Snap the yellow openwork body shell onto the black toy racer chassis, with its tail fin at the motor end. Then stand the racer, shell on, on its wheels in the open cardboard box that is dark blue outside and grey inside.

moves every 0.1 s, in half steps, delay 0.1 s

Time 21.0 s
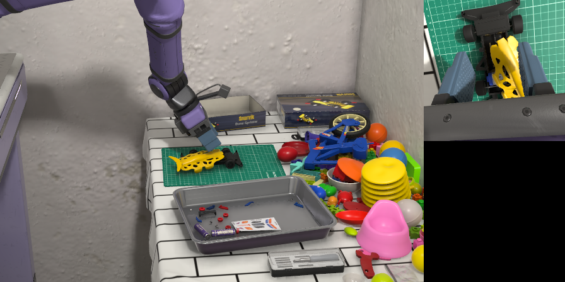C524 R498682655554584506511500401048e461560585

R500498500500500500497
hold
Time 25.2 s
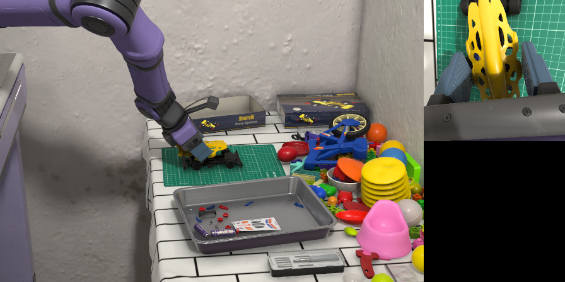C524 R492680649554579529527516405058e455563566

R523498528474524504497
R518506522482518503496
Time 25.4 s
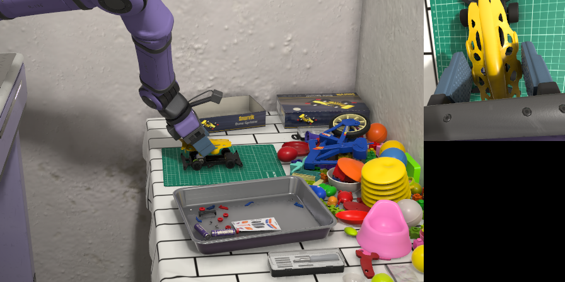C524 R495680652554583516518507402058e459559578

R512512516491508501508
R506508508496502501508
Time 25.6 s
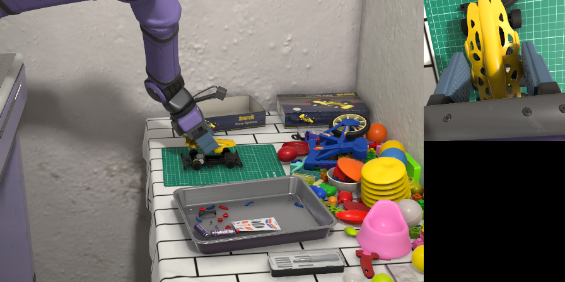C524 R497682654554584508512502401059e461559584

R499500504498500499508
R498498499500500500508
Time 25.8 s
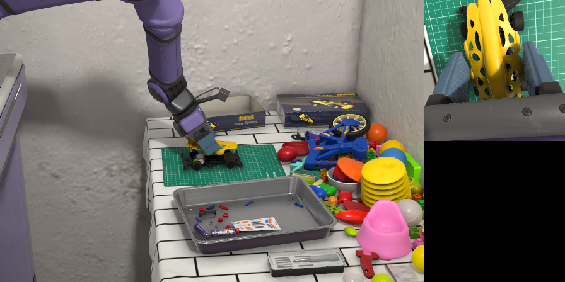C524 R497682655554584507512500401061e461560585

R500498500500500500508
R499498502500500500508
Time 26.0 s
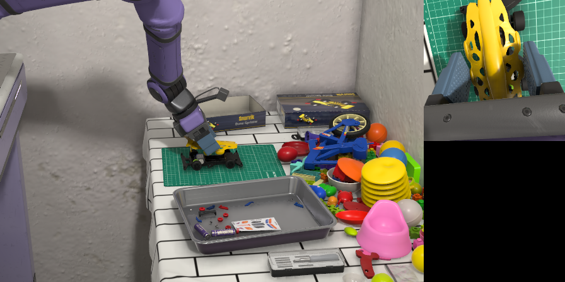C524 R497682654554584507512501401062e461560585

hold
R498498499500500500508
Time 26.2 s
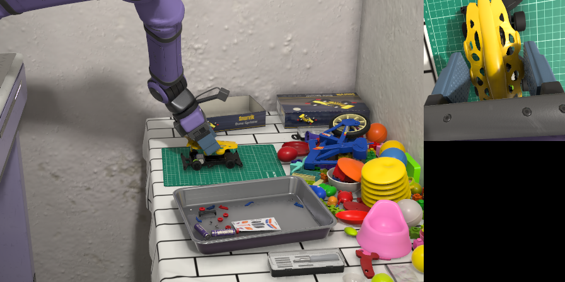C524 R497682655554584507512501401062e461560585

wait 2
R496504499500502500500
R495510496500504500508
